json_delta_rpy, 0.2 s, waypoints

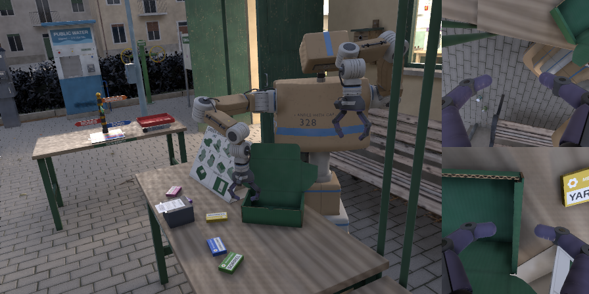R 310 -342 115, -4 4 -100, -14 -99 -3, 45, tips 0 -31 130, 0 31 131. L 396 54 413, 10 1 -99, -70 -71 -7, 59, tips 0 38 138, 0 -38 139. Base. Camera 1568 -210 800, -93 -16 -33, -14 99 -8

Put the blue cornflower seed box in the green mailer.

{"right": {"position": {"x": 21.3, "y": -1.6, "z": 45.0}, "rotation": {"roll": 0.8, "pitch": -2.3, "yaw": 0.0}, "thumb": {"thumb_x": 0.0, "thumb_y": 0.1, "thumb_z": 0.0}, "index": {"index_x": 0.0, "index_y": 0.6, "index_z": 0.0}}, "left": {"position": {"x": 0.4, "y": -0.1, "z": -0.1}, "rotation": {"roll": -0.1, "pitch": 0.0, "yaw": 0.0}, "thumb": {"thumb_x": 0.0, "thumb_y": 0.9, "thumb_z": 0.0}, "index": {"index_x": 0.0, "index_y": 0.1, "index_z": -0.2}}}
